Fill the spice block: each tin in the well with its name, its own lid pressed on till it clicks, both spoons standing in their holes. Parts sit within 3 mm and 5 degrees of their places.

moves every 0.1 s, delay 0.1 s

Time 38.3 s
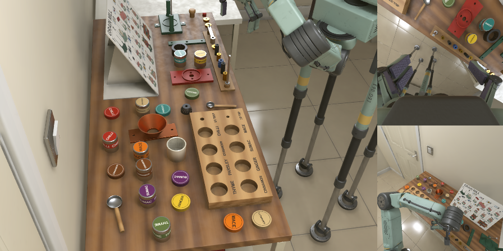C544 R544680559500600500433500575120e578649481

hold
B502502497
B507508490
B514516481
B522523472
B528528465
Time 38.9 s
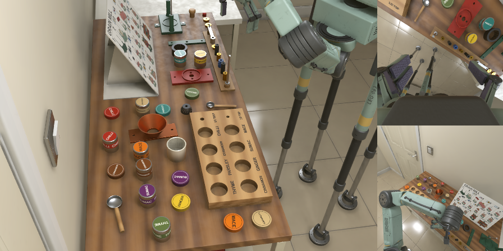C544 R543680557500600500437500578120e573649477

B533533459
B535535456
B536537453
B536537454
B534535456
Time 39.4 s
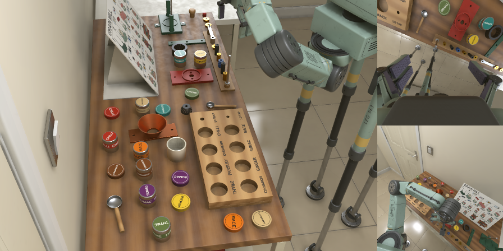C544 R538680550500600500451500587120e554649467

B529530462
B525525467
B519519475
B511512485
B504505494
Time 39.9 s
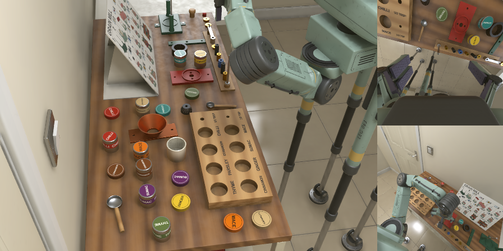C544 R534680546500600500461500592120e542649462

hold
hold
hold
hold
R496500506500501500500e490506508
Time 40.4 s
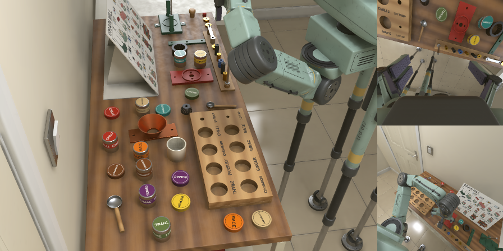C544 R534680547500600500461500592120e542649462

R492502514500501500460e480511517
R487510523500502500460e479509522
R484518529500504500460
R481525533500507500460
R479531535501509500460
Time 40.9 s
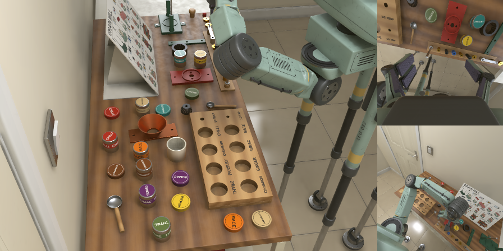C544 R527687560500600499468501595100e531654474

R479535535501510501464
R481536534501510501500
R482536532501508500500
R484537528501507500500
R488535521501505501500e490514516
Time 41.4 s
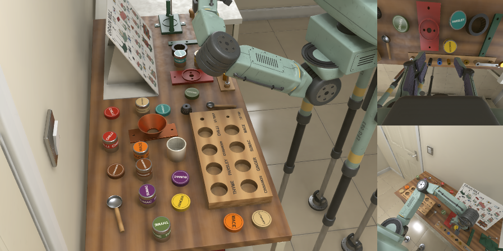C544 R517706577501600500483501599064e521664489

R492530514501503501500e494510509
R496521507
R499515502
R500507500
hold
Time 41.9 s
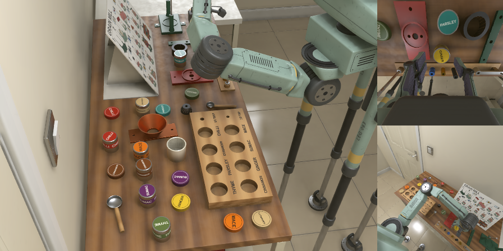C544 R515717581500600500486500599064e519668491

R500500500500501500500
hold
hold
R500508502500499500500
R499516503
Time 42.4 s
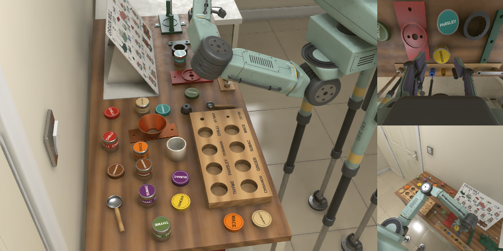C544 R515718581500600500486500599064e518669491

R499520502
R500520501
R501516500
R500512500500500500471
R500507500
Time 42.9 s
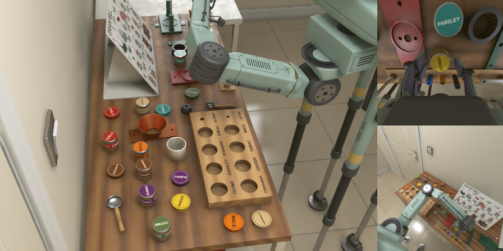C544 R515727582500600500486500599064e517673491

R500504500
hold
hold
hold
hold
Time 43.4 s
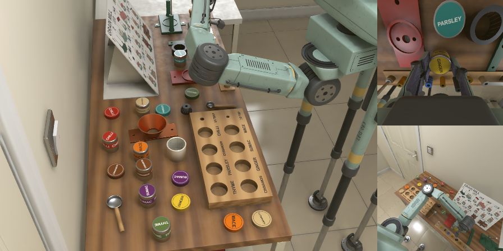C544 R515728582500600500486500599045e516674491

hold
R500491499
R501482496e504489497
R503477485e507487486
R506475473e510488474
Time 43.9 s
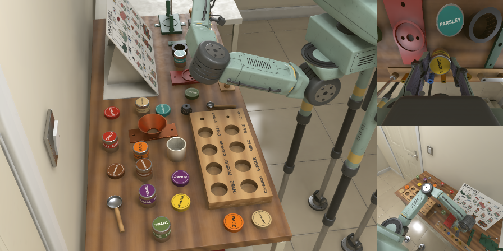C544 R515722579500600500486500599044e518670489

R509478461e513493462
R510481454500500500500e517495455
R510485451501500500500
R511487449
R511489449
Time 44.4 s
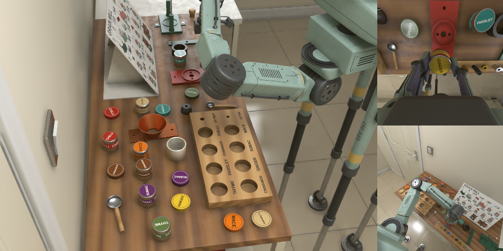C544 R520712555499600502486498599044e527669465

R511490448501500500500
R511492448e531512453
R511493449501500499500e539504456
R511494448501500499500e548500456
R511494449501501500500e553499459
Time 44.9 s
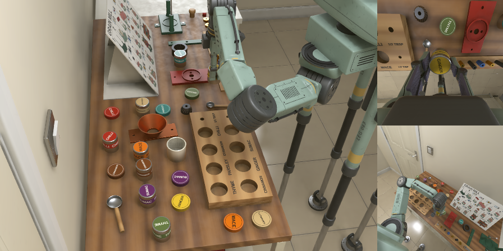C544 R526708527499600505486495599044e547673439

R511495448501501500500e558500462
R512496448501500500500e563499467
R511497449501500500500e565499473
R511497447501500500500e566501478
R511498448502500500500e564503485
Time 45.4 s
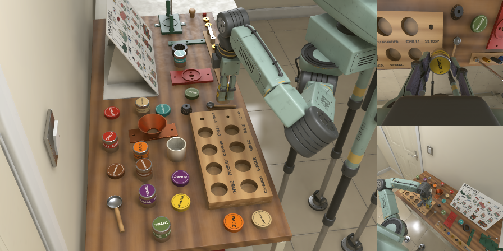C544 R532706498498600508487492599044e582674422

R511499449e563501491
R511500448501500500500e558501497
R511501449e554500501
R510503449500500500500e552497505
R511505448e548496508
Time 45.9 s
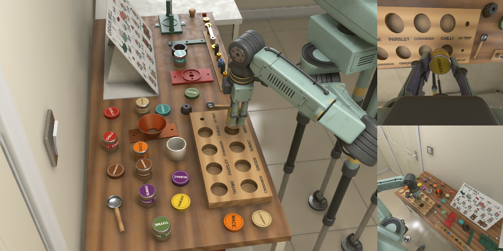C544 R538706470498599511487489599044e613675420

R510507450500500500500e542495510
R509511455e531502507
R507516464500500500500e520510503
R505520476e515507503
R502518488e510499504
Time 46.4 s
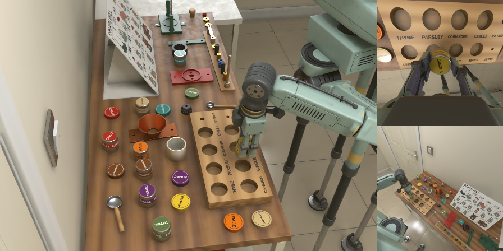C544 R542714448498599513487487598044e629677423

R500513497e506495503
R500507500e503496502
hold
hold
hold
R499501500
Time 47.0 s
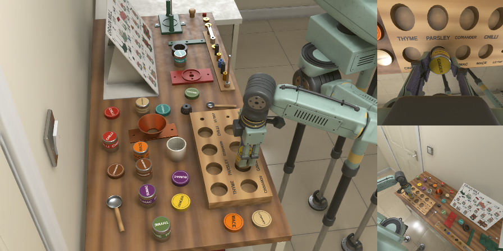C544 R543717447498599512487488598044e631675424

R499504500
R499505499
R499505499
R499504499500499500500
R500502498
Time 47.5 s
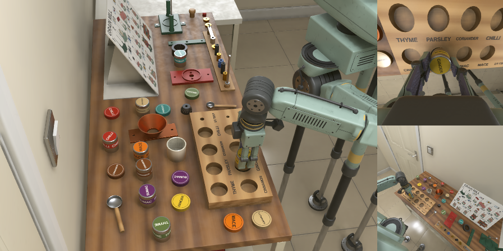C544 R542719447498599512487488598044e630677423

R501501497
R501501499497500499500
R500502501495500499500
R499503502493500499500
R499504502493500499500
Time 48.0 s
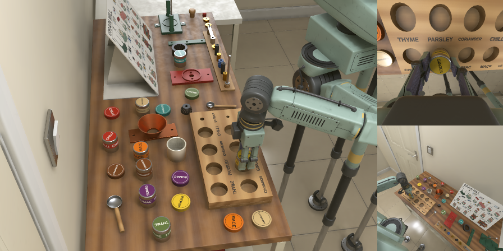C544 R542720447499600506486494599044e630675424

R499505502495500499500
R499507502497500500500
R499506501
R499505500
R499506500e500499501
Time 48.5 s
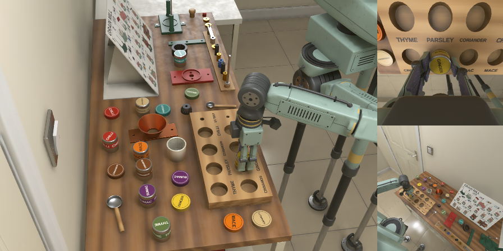C544 R542723448500600500486500599044e629674424

R499506500500500500500
hold
R500501500
hold
hold
